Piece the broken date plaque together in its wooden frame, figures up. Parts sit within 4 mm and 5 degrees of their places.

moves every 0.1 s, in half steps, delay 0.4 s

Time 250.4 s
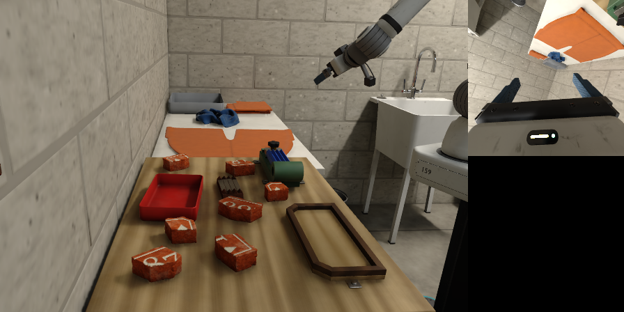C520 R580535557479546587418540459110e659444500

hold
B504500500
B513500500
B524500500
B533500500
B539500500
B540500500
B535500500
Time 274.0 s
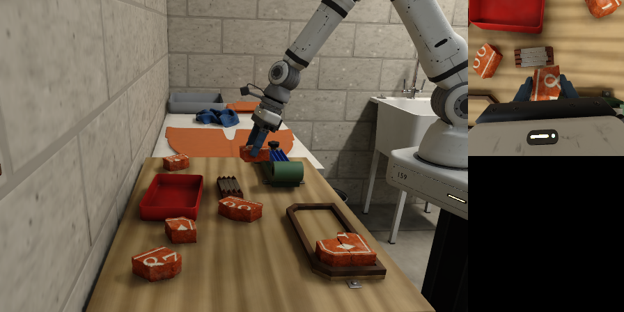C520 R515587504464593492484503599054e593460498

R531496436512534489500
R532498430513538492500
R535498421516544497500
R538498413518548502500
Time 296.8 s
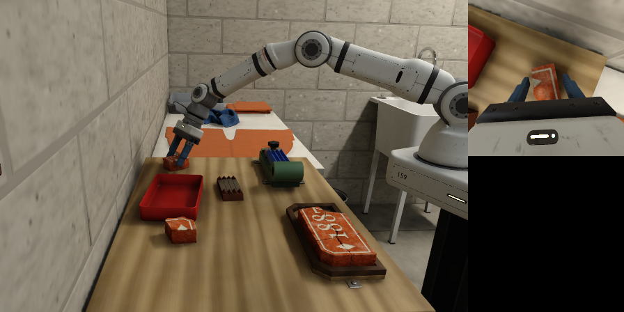C520 R455607535459587474447500585068e557515521

hold
hold
hold
hold
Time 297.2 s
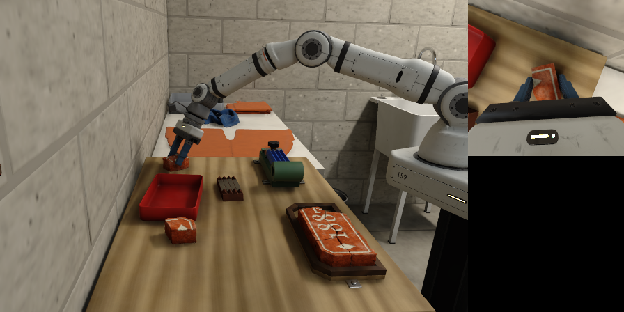C520 R455607535459587474447500585049e557515521

R501478498
R506458494502502501500
R528438477501510498500
R555432459499520496500
R579444441500534492500
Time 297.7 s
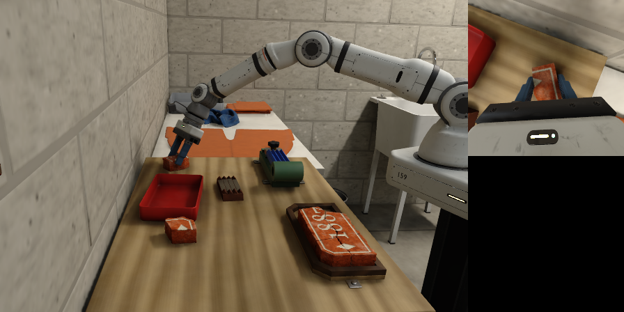C520 R455607535459587474447500585049e557515521

R594464429500548485500
R596482429502554482500
R590492434502554480500
R584498440504552480500
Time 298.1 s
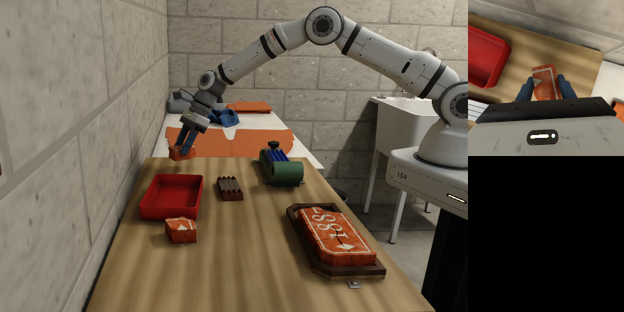C520 R463595529458588479456501590049e562500517

R578500445506548481500
R576500446510546482500
R578500447511546485500
R578498445514548488500
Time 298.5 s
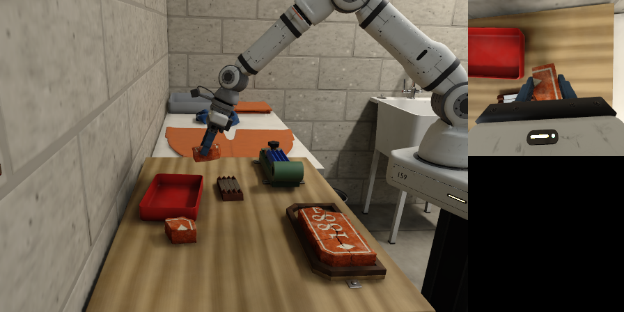C520 R482591515464593495494503600049e572479504

R581498444515550492500
R584498440518552497500
R589498438518554502500
R590496434518558510500
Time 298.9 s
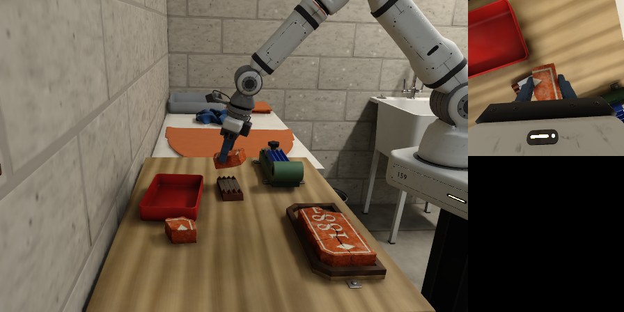C520 R500592501478597514532493595049e580470490

R593496431516562516500
R599496426514564521500
R604498424511566524500
R605498420507568523500
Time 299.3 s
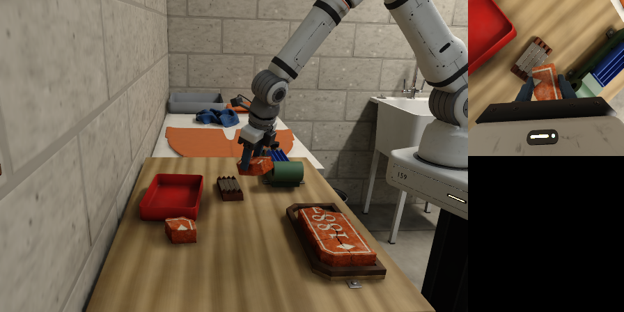C520 R516591490486594531561484577049e584466481

R605498420502568521500
R597500426499562516500
R586504433499552510500
R564508451498536506500
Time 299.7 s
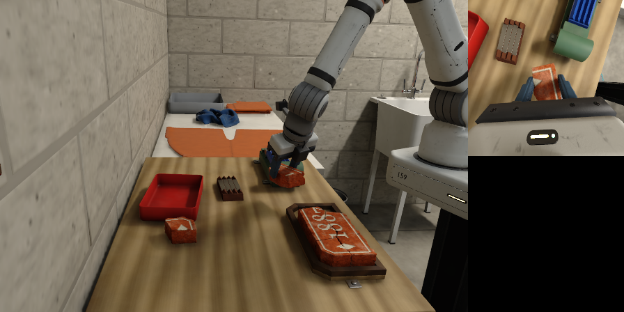C520 R537591474489588546591490540049e592463467

R539512468497520501500
R519508485498508499500
hold
R501500498
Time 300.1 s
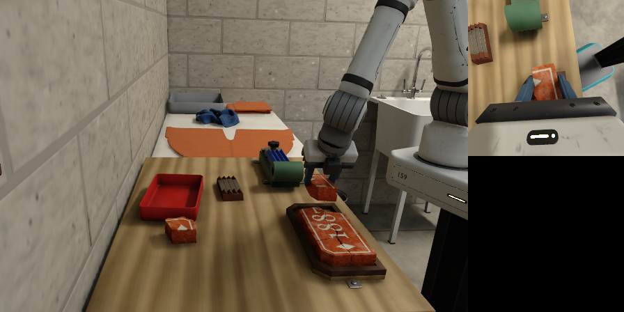C520 R556591459499587550600501501049e598462457

hold
hold
hold
hold
R502504501
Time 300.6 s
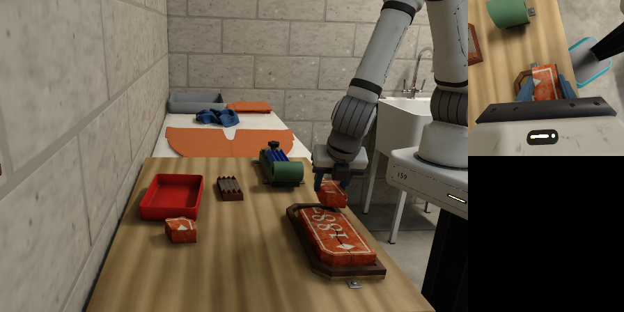C520 R560593456501587549600501495049e599462454

R503510499
R501516498
R501522498
R499526497
R497528495
R497526495
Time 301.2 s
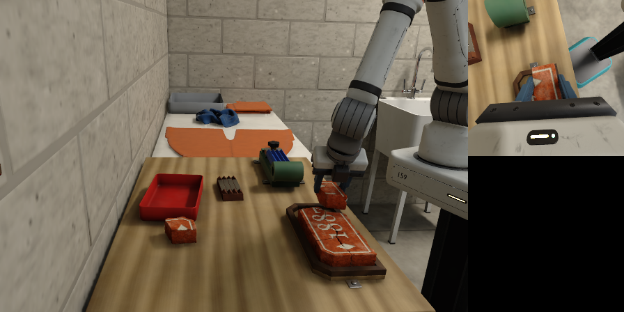C520 R560594456502587549600501495049e599463454

R501522498
R502518501
R501514503498500499510
hold
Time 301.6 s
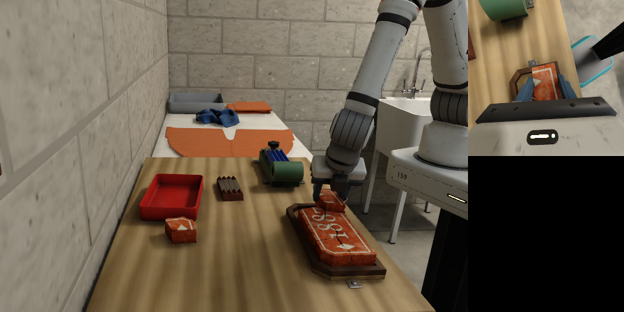C520 R560600455502587549600501495049e595467451

R500502500
hold
hold
hold
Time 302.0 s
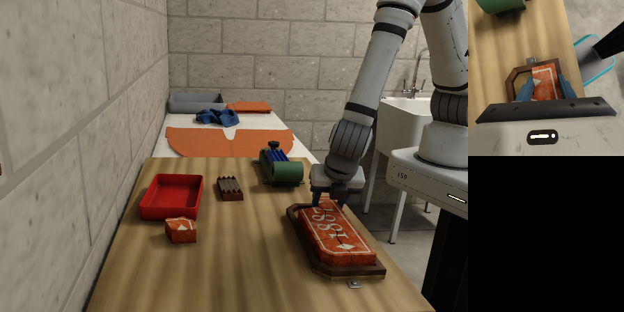C520 R560604455502587549600501495049e592469449

R502478501
R496458499
R469448490492494504500
R435452480483486507520
